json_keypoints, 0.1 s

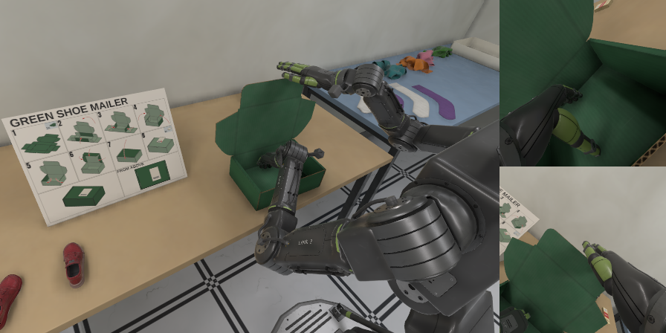R 554 -51 1089, 46 9 -89, 87 16 47, 30, tips 55 104 74, 27 144 97, 4 154 102, -18 145 98, -40 123 86. L 523 -3 797, 1 0 -100, -95 31 -1, 96, tips 15 12 123, 21 -106 124, 4 -106 126, -12 -107 122, -28 -103 103. Base. Camera -10 579 1516, 57 -49 -66, -57 -81 12
{"right": {"points": [499.5, -62.0, 1195.5, 532.6, -54.9, 1077.6, 576.0, -46.7, 1100.9], "thumb": [55.2, 103.8, 74.1], "index": [26.6, 143.7, 96.7], "middle": [4.2, 153.7, 101.9], "ring": [-17.5, 145.2, 97.7], "little": [-39.7, 122.9, 85.5]}, "left": {"points": [521.4, -3.2, 916.8, 467.9, 15.2, 796.2, 578.1, -21.0, 797.5], "thumb": [14.6, 12.4, 122.8], "index": [21.3, -105.6, 124.3], "middle": [4.1, -106.2, 125.9], "ring": [-12.5, -107.1, 122.0], "little": [-27.7, -103.0, 103.0]}, "base": [0.0, 0.0, 0.000]}

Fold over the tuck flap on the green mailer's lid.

{"right": {"points": [499.0, -61.7, 1186.9, 531.9, -54.6, 1069.1, 575.2, -46.4, 1092.2], "thumb": [55.1, 103.9, 73.8], "index": [27.2, 143.2, 96.6], "middle": [4.3, 153.8, 101.8], "ring": [-17.8, 145.1, 97.9], "little": [-39.7, 122.9, 85.6]}, "left": {"points": [523.0, -3.7, 908.7, 465.6, 16.0, 790.0, 575.7, -20.6, 787.5], "thumb": [14.6, 12.3, 122.8], "index": [21.2, -105.7, 124.4], "middle": [5.2, -106.3, 127.0], "ring": [-12.4, -106.5, 122.0], "little": [-28.0, -105.1, 102.0]}}
